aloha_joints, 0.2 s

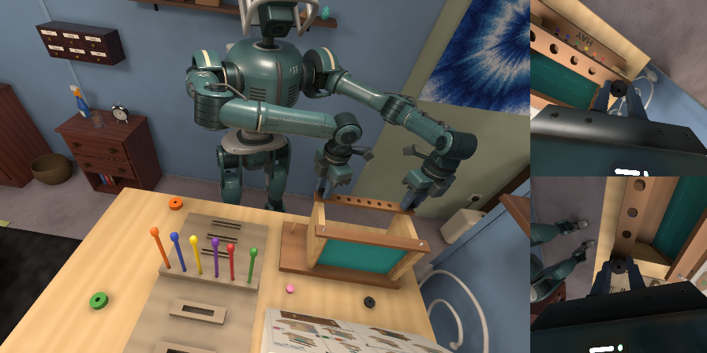R joints 103 8 -99 79 -76 85 -19, 479 22 223, 0 2 -100, 100 -3 0, 27. L joints 84 29 -67 60 75 -104 20, 596 243 220, 1 0 -100, 14 99 0, 27. Torso joints 505. Base. Camera 845 -351 719, -65 32 -69, 36 93 9
[1.465, 0.510, -1.174, 1.054, 1.312, -1.815, 0.355, 0.24, 1.797, 0.146, -1.721, 1.374, -1.322, 1.482, -0.338, 0.25, 0.505, 0.000, 0.000, 0.000]

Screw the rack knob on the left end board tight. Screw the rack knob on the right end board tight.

[1.473, 0.510, -1.190, 1.052, 1.320, -1.812, -0.123, 0.01, 1.818, 0.143, -1.750, 1.374, -1.298, 1.464, 0.137, 0.01, 0.505, 0.000, 0.000, 0.000]
